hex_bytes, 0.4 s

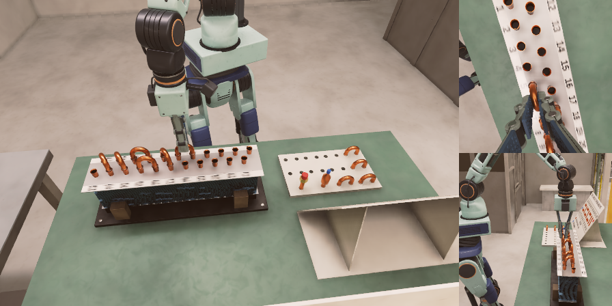R -124 486 492, 0 100 0, 10 0 -99, 11. Base. Camera 713, -1 73 68, 100 1 0

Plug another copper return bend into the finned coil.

8037FF7DB7EF8117FECEE800800800
